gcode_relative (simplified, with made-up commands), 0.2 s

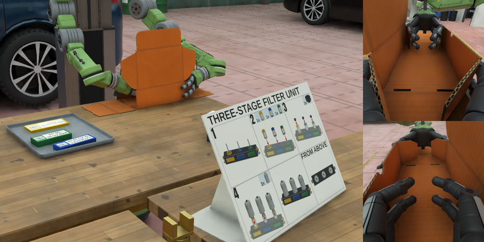R 496 -31 45, -1 93 -38, 100 1 0, 28, tips 18 -22 147, 18 22 147, -18 22 147, -18 -21 146. L 496 100 42, 2 -98 -21, -100 -2 0, 126, tips 19 81 141, 18 -78 142, -18 -80 141, -18 84 139. Base. Camera 2145 -1054 602, -76 56 -33, 58 81 3

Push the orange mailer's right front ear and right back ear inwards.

T1 G91 G1 X0.0 Y0.0 Z0.0 A0.0 B0.0 C0.0 S27.7
T1 M100 (ring) 0.0 1.0 0.3
T2 G91 G1 X0.2 Y-0.3 Z-0.4 A0.0 B-0.1 C-0.6 S126.1
